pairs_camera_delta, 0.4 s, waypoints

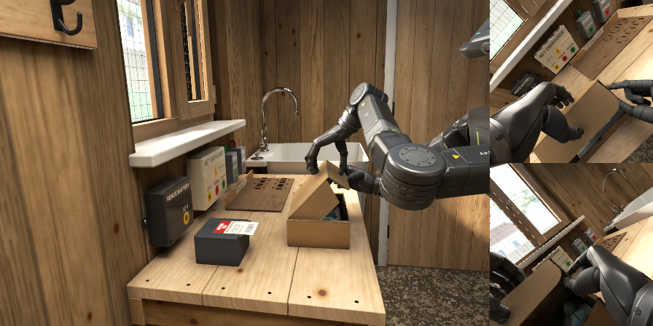R 267 46 1051, -98 11 -18, -21 -45 87, 0, tips 15 37 124, 16 56 126, 7 45 63, -10 43 56, -22 42 51. L 236 20 952, 4 98 22, 88 6 -46, 54, tips 15 -12 124, 21 -81 125, 4 -81 125, -12 -82 122, -27 -84 109. Base. Camera 1209, -5 -98 -21

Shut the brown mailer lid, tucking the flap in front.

R: position x=+2 y=+1 z=-1 rotation rx=+0.1 ry=-0.1 rz=-0.1 grip=+13 thumb thumb_x=+0 thumb_y=-10 thumb_z=+0 index index_x=-1 index_y=+13 index_z=-1 middle middle_x=+0 middle_y=+1 middle_z=+4 ring ring_x=+0 ring_y=+0 ring_z=+3 little little_x=+1 little_y=-3 little_z=+3 | L: position x=-1 y=+1 z=+0 rotation rx=+0.1 ry=-0.2 rz=+0.1 grip=-1 thumb thumb_x=+1 thumb_y=-1 thumb_z=+0 index index_x=+0 index_y=+0 index_z=+0 middle middle_x=+0 middle_y=+0 middle_z=+0 little little_x=+0 little_y=+0 little_z=+0 | base forward=+0 left=+0 turn_left=+0.0
